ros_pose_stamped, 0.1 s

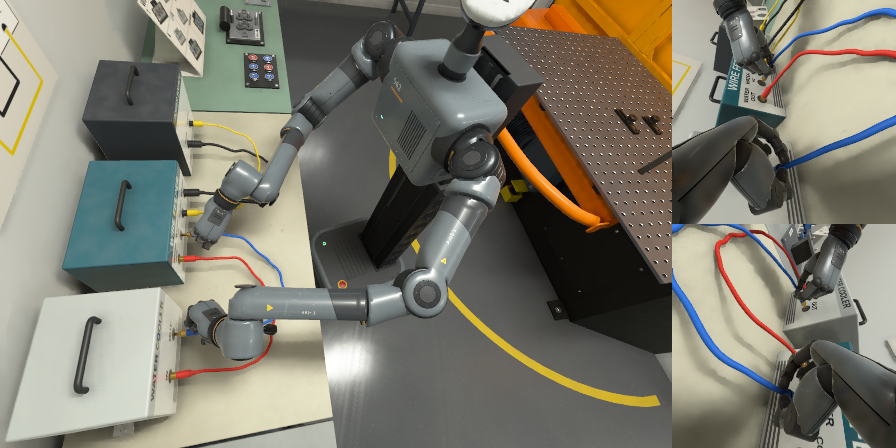R 664 7 888, 42 -30 -86, 58 82 -1, 0, tips 16 31 108, 24 49 108, 6 45 63, -14 43 56. L 724 256 891, 46 10 -88, -15 99 4, 0, tips 15 -35 108, 24 -52 110, 6 -45 63, -14 -43 56. Base. Camera 619 465 1719, -34 -39 -86, -90 39 18
right_pose: {position: {x: 0.6639, y: 0.0068, z: 0.8882}, orientation: {x: 0.291, y: 0.919, z: -0.083, w: 0.252}}
right_gripper: {position: 0.0000}
right_thumb: {thumb_x: 0.0159, thumb_y: 0.0312, thumb_z: 0.1084}
right_index: {index_x: 0.0241, index_y: 0.0494, index_z: 0.1085}
right_middle: {middle_x: 0.0056, middle_y: 0.0449, middle_z: 0.0633}
right_ring: {ring_x: -0.0135, ring_y: 0.0426, ring_z: 0.0565}
left_pose: {position: {x: 0.7236, y: 0.2559, z: 0.8914}, orientation: {x: -0.066, y: 0.967, z: 0.035, w: 0.243}}
left_gripper: {position: 0.0000}
left_thumb: {thumb_x: 0.0153, thumb_y: -0.0350, thumb_z: 0.1076}
left_index: {index_x: 0.0244, index_y: -0.0522, index_z: 0.1099}
left_middle: {middle_x: 0.0056, middle_y: -0.0450, middle_z: 0.0631}
left_ring: {ring_x: -0.0135, ring_y: -0.0426, ring_z: 0.0561}
base: {forward: 0.0000, left: 0.0000, turn_left: 0.000}

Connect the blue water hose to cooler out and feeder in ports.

right_pose: {position: {x: 0.6691, y: 0.0058, z: 0.8880}, orientation: {x: 0.291, y: 0.919, z: -0.083, w: 0.252}}
right_gripper: {position: 0.0001}
right_thumb: {thumb_x: 0.0180, thumb_y: 0.0408, thumb_z: 0.1042}
right_index: {index_x: 0.0231, index_y: 0.0422, index_z: 0.1041}
right_middle: {middle_x: 0.0056, middle_y: 0.0450, middle_z: 0.0632}
right_ring: {ring_x: -0.0134, ring_y: 0.0426, ring_z: 0.0564}
left_pose: {position: {x: 0.7288, y: 0.2540, z: 0.8912}, orientation: {x: -0.066, y: 0.967, z: 0.035, w: 0.242}}
left_thumb: {thumb_x: 0.0185, thumb_y: -0.0427, thumb_z: 0.1041}
left_index: {index_x: 0.0244, index_y: -0.0441, index_z: 0.1046}
left_middle: {middle_x: 0.0056, middle_y: -0.0451, middle_z: 0.0631}
left_ring: {ring_x: -0.0134, ring_y: -0.0426, ring_z: 0.0560}
base: {forward: 0.0001, left: 0.0000, turn_left: 0.000}
